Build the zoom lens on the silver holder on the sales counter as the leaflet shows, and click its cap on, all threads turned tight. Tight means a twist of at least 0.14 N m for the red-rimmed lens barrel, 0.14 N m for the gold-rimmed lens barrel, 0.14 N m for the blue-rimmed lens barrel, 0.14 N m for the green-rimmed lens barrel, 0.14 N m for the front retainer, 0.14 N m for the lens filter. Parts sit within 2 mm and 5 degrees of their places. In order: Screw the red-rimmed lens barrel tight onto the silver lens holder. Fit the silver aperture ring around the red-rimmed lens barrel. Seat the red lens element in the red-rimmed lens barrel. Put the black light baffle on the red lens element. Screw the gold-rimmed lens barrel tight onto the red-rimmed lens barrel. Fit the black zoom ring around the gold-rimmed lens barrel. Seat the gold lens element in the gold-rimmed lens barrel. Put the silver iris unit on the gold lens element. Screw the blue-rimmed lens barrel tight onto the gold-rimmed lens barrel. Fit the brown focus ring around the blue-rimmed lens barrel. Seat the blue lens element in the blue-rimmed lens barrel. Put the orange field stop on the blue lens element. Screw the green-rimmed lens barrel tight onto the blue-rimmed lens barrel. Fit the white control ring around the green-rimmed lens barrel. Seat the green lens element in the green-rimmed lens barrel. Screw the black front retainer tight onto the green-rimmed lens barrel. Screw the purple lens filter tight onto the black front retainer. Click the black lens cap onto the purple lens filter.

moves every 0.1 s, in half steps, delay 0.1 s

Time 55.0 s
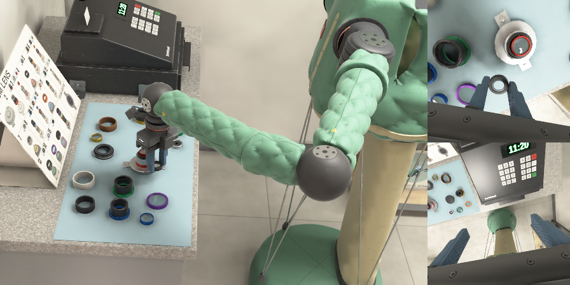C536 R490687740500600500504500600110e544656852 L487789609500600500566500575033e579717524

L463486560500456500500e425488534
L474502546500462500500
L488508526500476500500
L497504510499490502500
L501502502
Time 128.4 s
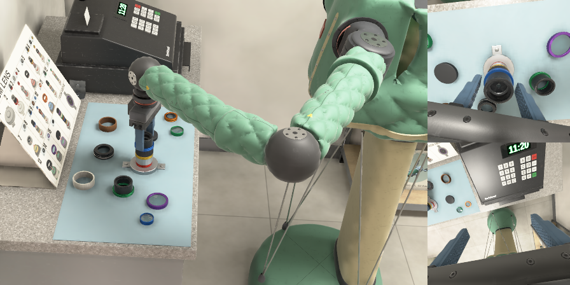C536 R490687740500600500504500600110e544656852 L479781622501600500468500405068e565713531

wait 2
L501494502499500502500
L502488501
L501470502499496502500
L500444506500490500500
L489430524500474500500
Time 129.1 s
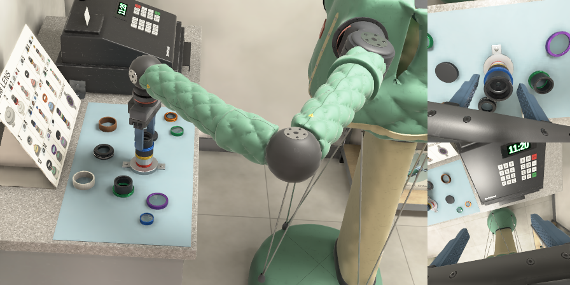C536 R490688740500600500504500600110e544656852 L479779622500600500469500405067e566712531

L471434548500454500500e442468535
L451458571500440500500e415470552
L441490585500434500500e401482564
L440522588500436500500e400496568
L443538585500440500500e406500570
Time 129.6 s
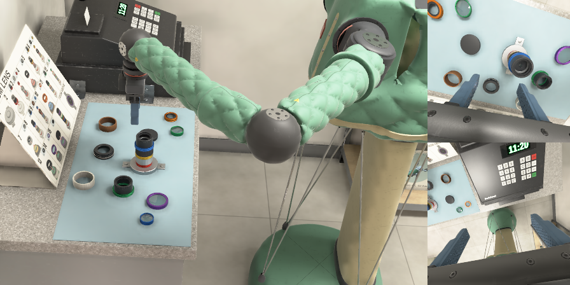C536 R490688740500600500504500600110e544656852 L470767635500600500510500400067e552706540

L447546580499444502500
L450552577499444502500
L452558575501444502500
L453566572502446501500
L461566561500450500500e437528564
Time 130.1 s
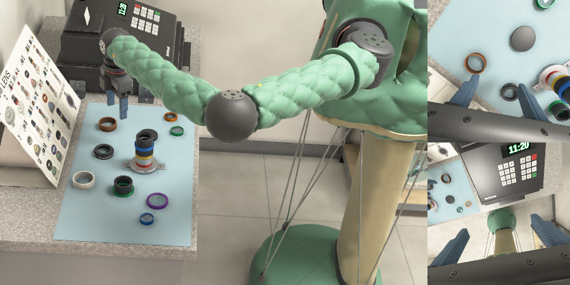C536 R490687739500600500504500600110e544656851 L455780656500600500559500419067e531708556

L470560545499456502500e447528557
L484542526499468502500e469524534
L496524513499482502500e481518521
L501508504499492502500e487512515
L502500501e490508512
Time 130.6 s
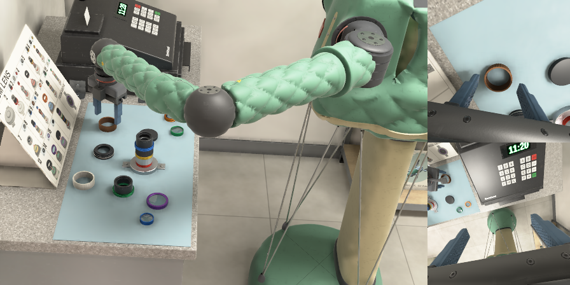C536 R489688740500600500504500600110e544656851 L448794667500600500582500443067e522713567

hold
hold
hold
hold
hold
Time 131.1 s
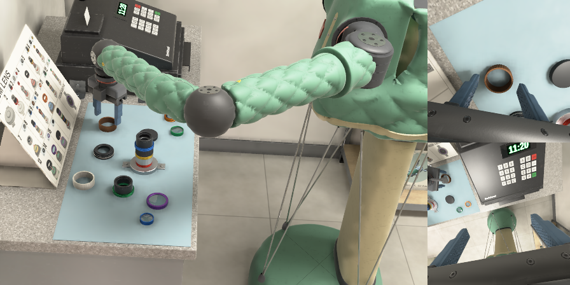C536 R490687740500600500504500600110e544656851 L448795667500600500583500444067e522713567

L502496499
hold
hold
hold
L503512503
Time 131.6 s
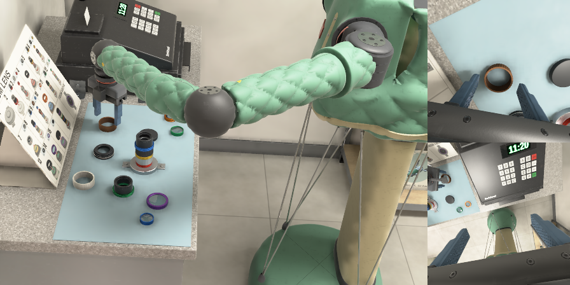C536 R490687740500600500504500600110e544656851 L448795666500600500583500444067e522713567

L503526503
L501530502
L501522502
L502510501
hold
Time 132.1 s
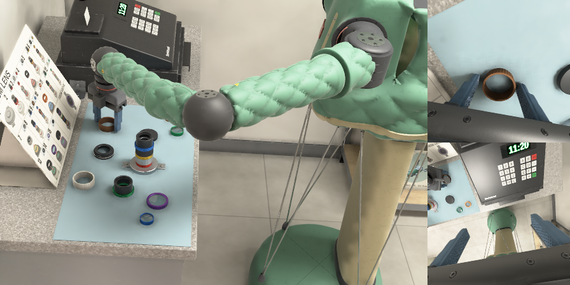C536 R489688740500600500504500600110e544656851 L448801667500600499583500444067e521716567

hold
hold
L503496503500500500482
hold
L502498501
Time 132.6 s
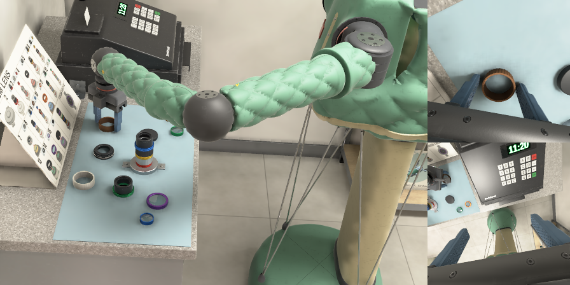C536 R490687740500600500504500600110e544656851 L448801667500600500583500444055e521716567

hold
L502496501
L502490501500498500500
L504480499500494500500
L515462486500480500500e506488493
L526442468500462500500e522474475
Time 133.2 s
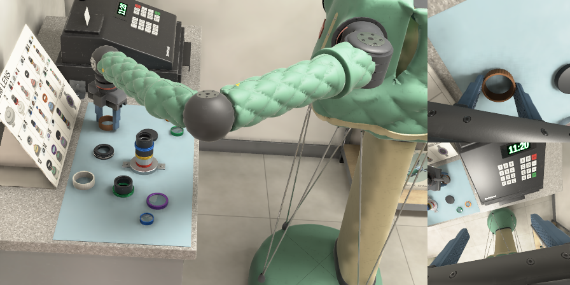C536 R489688740500600500504500600110e544656851 L448799666500600500585500447053e522716567

L540430449502450501500
L551426434500444500500
L556430425501442498500
L557434421501442498500e565480442
L559442422501444498500
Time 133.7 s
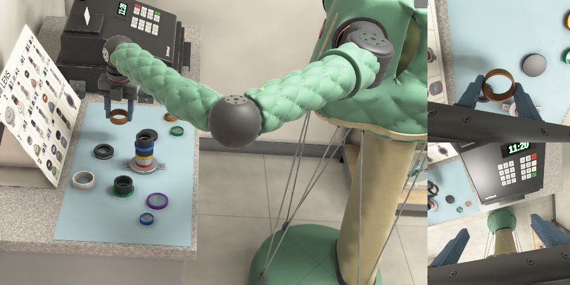C536 R490687740500600500504500600110e544656851 L460782650499600501600501492053e535709552

L560444420498440499500
L563452417499436498500
L563462417501436498500
L555484427500438500500e569506458
L541504446498446499500
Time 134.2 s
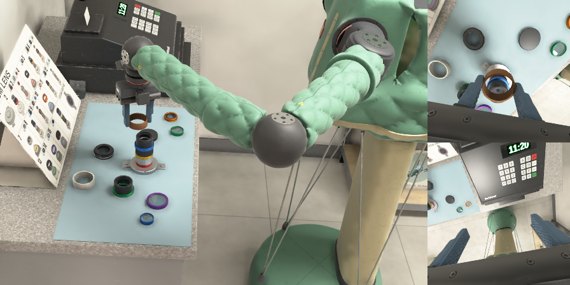C536 R490688740500600500504500600110e544656851 L475770628499600501588500547053e558707536

L522512475499466498500
L509512492501484498500
hold
hold
hold
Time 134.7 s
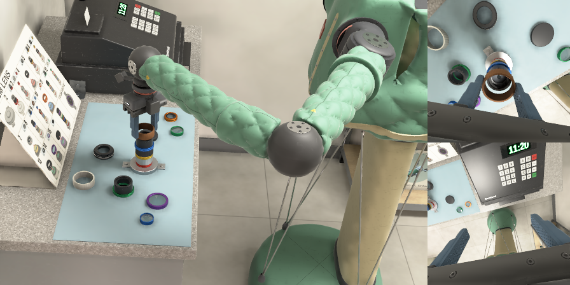C536 R489688740500600500504500600110e544656852 L478773622500600500576500565053e566709531

hold
hold
hold
L501496504
hold
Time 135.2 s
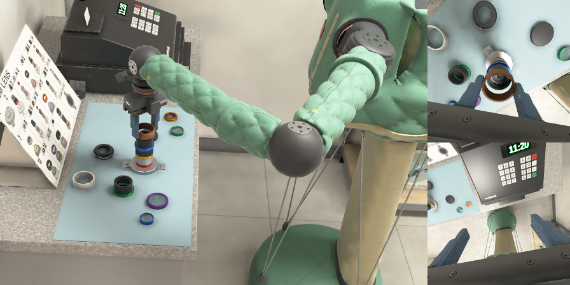C536 R490687739500600500504500600110e544656851 L479773622500600500576500565053e566709531

hold
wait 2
L503498503
L503502503
L501506502
L501508502
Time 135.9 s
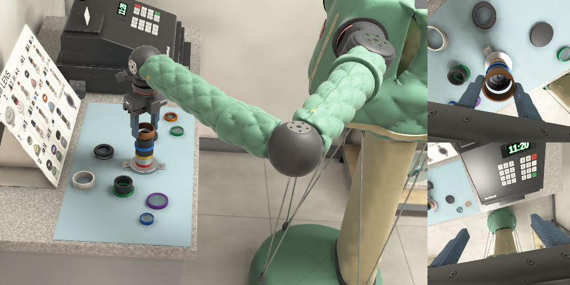C536 R490687740500600500504500600110e544656852 L479773623500600500576500565053e566709531

L501508502
L503508503
L504508501
L502508501
L501508502
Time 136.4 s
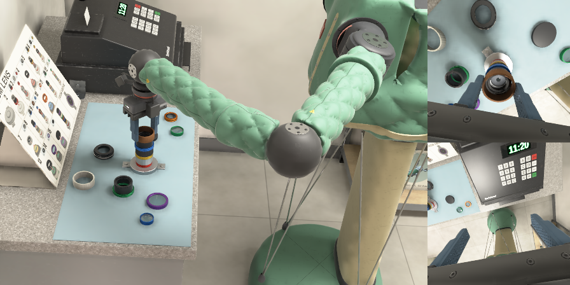C536 R490688740500600500504500600110e544656852 L479776623500600500576500565053e566710531

L503508503
L503508503
L501508502
L501508502
L502508501
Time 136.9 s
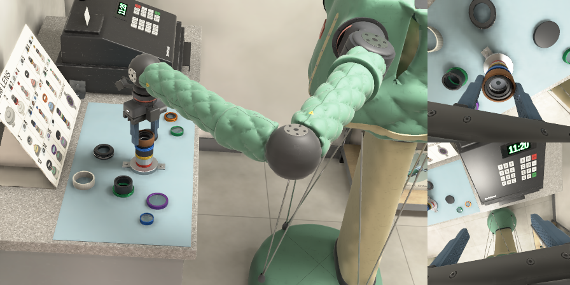C536 R490687740500600500504500600110e544656852 L478779623500600500576500565053e565711531

L504504501
L503500503
hold
hold
hold
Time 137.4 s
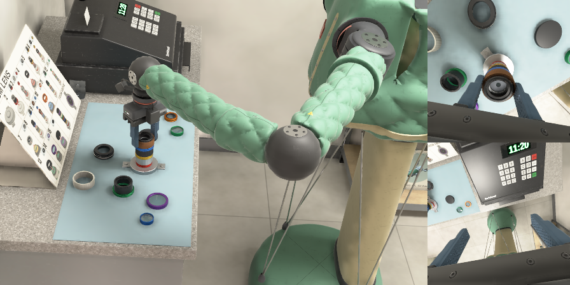C536 R490687740500600500504500600110e544656852 L479781623500600500576500565053e565711531

L502498501500500500510
hold
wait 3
L503496503
L503492503
L503486503
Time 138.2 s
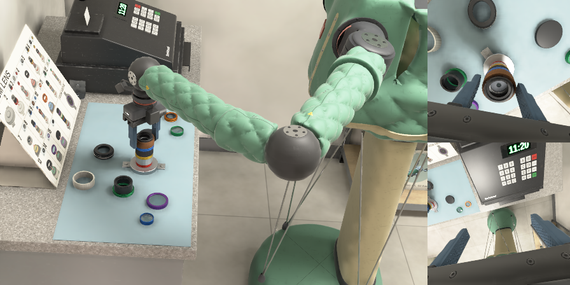C536 R490687740500600500504500600110e544656852 L478781623500600500576500565063e565711531

L502468501500496500500e489484507
L503442497500490500500
L505426476499474502500
L510430445500454500500
L513454414500438500500
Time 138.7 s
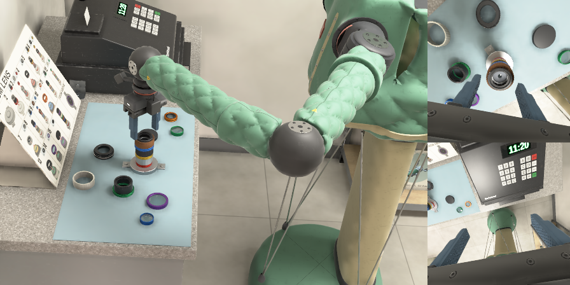C536 R490688740500600500504500600110e544656852 L479771621499600500570500571063e568708530

L516494398500436500500
L515526394500438500500
L514546398498440499500e554522479
L512554403498442499500e546516485
L513562408500444500500
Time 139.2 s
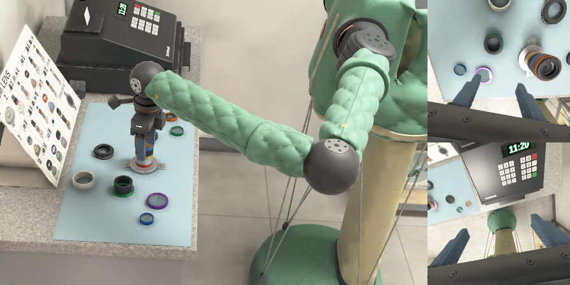C536 R490687739500600500504500600110e544656852 L482771595500600500522500598063e586713522

L514566412500446500500
L513570414500446500500
L514572427498450499500
L510564445498456501500
L505544470499470502500
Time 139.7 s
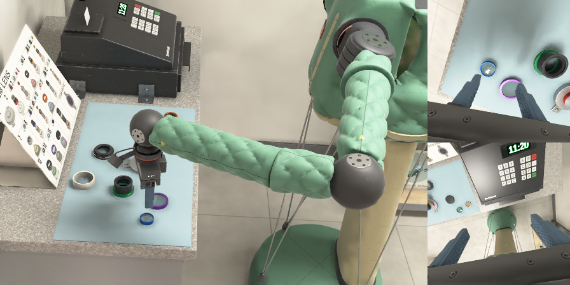C536 R490687740500600500504500600110e544656852 L484790572500600500473500596063e598719519

L504526487500482500500
L502508501500492500500
hold
hold
hold
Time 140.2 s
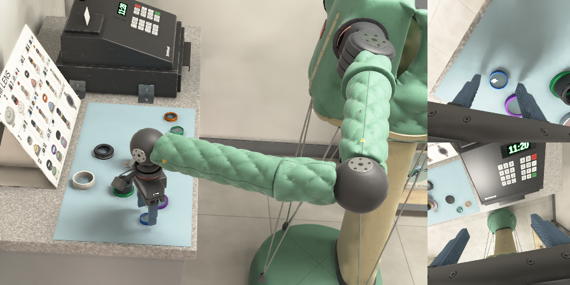C536 R490688740500600500504500600110e544656852 L485797567500600500458500591063e600720518

L502504501
L502514499
L502516501
L501510502
L501504502
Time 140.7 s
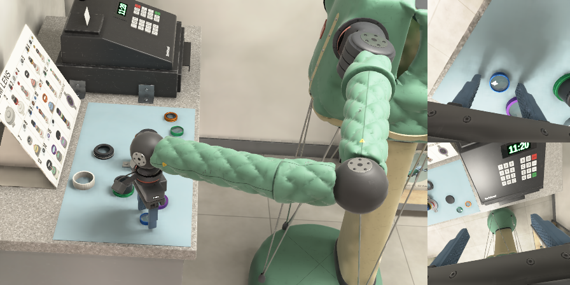C536 R490687739500600500504500600110e544656852 L485800567500600500458500591063e600720518

hold
hold
hold
L503496503500500500470
hold
hold
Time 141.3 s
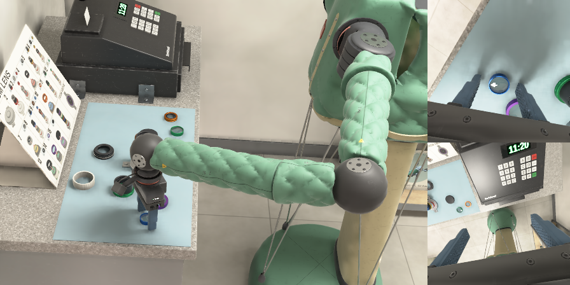C536 R490687740500600500504500600110e544656852 L485801567500600500458500591063e599721518

L502496501
hold
hold
L501492502499500502497
L501486502499500502497
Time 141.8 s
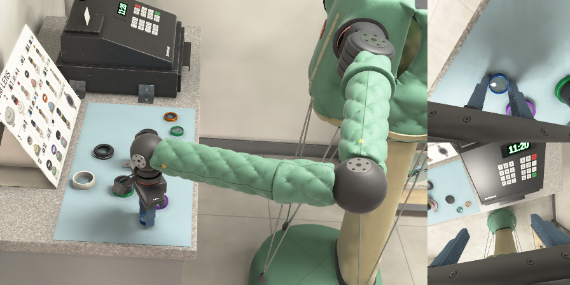C536 R490687740500600500504500600110e544656852 L485801567500600500458500591035e599721518

L500468513500502500497
L500446529500504500500
L496432553498508499500
L494426575498508499500e452476513
L491430591500508500500
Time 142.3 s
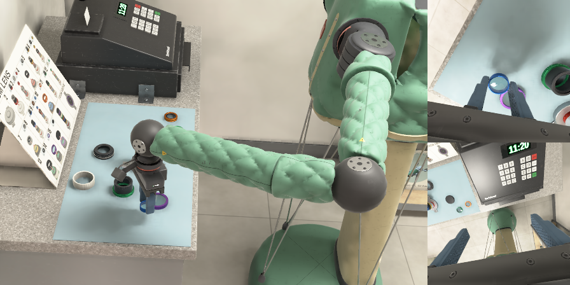C536 R490687739500600500504500600110e544656852 L484791573499600500461500592035e598719519

L489434599500510500500
L490444603500510500500
L489446605500508500500
L490454608501508498500e418470530
L490460610500510500500e414466535
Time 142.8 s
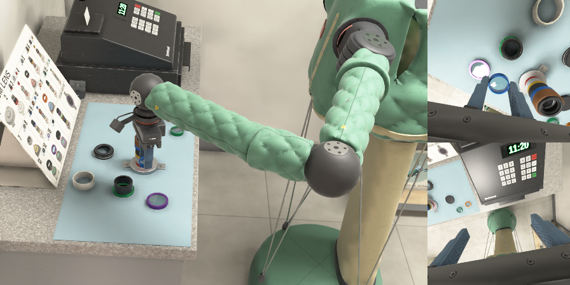C536 R490688740500600500504500600110e544656852 L481776598499600499468500595035e583713523

L492472604500510500500
L493490586500510500500
L497502560502508501500
L500506529502504501500
L502506509
